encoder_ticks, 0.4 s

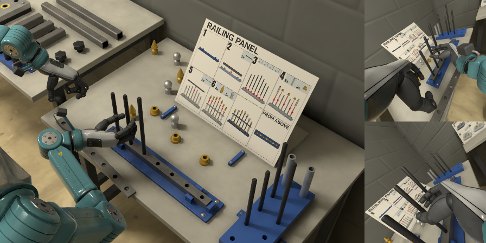R joints 46 -2 -75 96 -57 -112 165, 531 -14 147, 99 12 -9, 12 -99 -4, 24, tips 15 27 125, 24 66 125, 6 66 125. L joints 105 63 -93 126 83 -50 36, 456 148 171, -15 -21 -97, -82 58 0, 23, tips 17 -20 107, 16 -74 108, 6 -43 74. Torso joints 216. Base. Camera -44 -760 1117, 51 47 -73, 67 -74 0
2568,2028,1197,3137,1402,771,3929,24,15,27,125,24,66,125,6,66,125,3242,2765,991,3484,2997,1479,2453,23,17,-20,107,16,-74,108,6,-43,74,216,0,0,2048

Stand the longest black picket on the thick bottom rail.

2493,2035,1203,3219,1310,761,3868,25,15,27,125,24,67,125,7,66,125,3243,2766,991,3485,2997,1478,2453,23,17,-20,107,16,-74,109,6,-43,74,216,0,0,2048
